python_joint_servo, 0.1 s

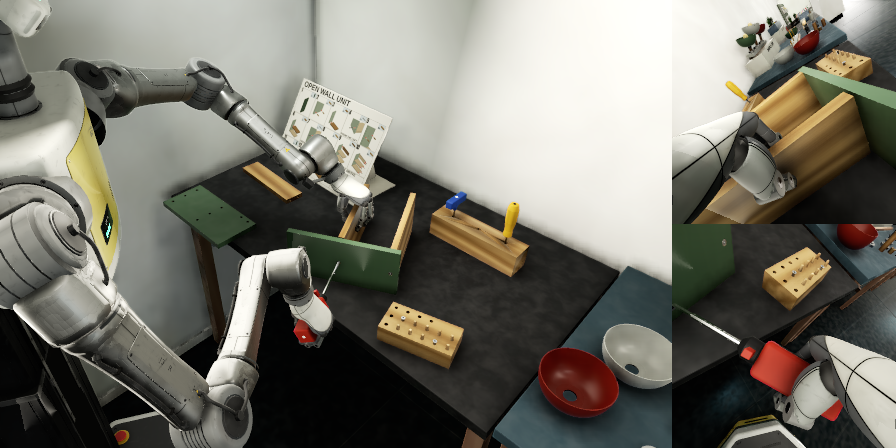R joints 24 14 -61 102 15 -97 105, 463 10 779, -30 31 -90, 75 -51 -43, 0, tips 17 39 129, 24 57 131, 6 49 130, -11 56 129. L joints 48 60 -80 91 50 -22 28, 675 295 843, 5 -2 -100, -82 57 -5, 10, tips 16 -32 134, 27 -57 136, 6 -57 135, -11 -57 132. Torso joints 823. Base. Camera 313 -802 1736, 21 76 -61, 96 -26 0
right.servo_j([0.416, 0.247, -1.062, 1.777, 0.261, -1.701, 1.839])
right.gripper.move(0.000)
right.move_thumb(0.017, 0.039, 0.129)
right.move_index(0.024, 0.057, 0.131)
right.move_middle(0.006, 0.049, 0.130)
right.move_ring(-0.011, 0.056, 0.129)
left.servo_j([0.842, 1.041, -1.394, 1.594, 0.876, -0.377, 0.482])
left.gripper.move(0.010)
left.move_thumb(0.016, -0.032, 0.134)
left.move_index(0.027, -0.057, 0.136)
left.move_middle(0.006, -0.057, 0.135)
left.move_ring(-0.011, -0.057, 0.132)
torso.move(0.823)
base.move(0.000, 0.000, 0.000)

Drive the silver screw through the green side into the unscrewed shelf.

right.servo_j([0.416, 0.245, -1.060, 1.776, 0.260, -1.700, 1.840])
right.move_thumb(0.012, 0.060, 0.122)
right.move_index(0.022, 0.044, 0.126)
right.move_middle(0.005, 0.048, 0.130)
right.move_ring(-0.011, 0.055, 0.129)
left.servo_j([0.834, 1.032, -1.403, 1.576, 0.881, -0.366, 0.470])
left.gripper.move(0.000)
left.move_thumb(0.019, -0.069, 0.118)
left.move_index(0.021, -0.036, 0.125)
left.move_middle(0.006, -0.046, 0.129)
left.move_ring(-0.011, -0.052, 0.129)
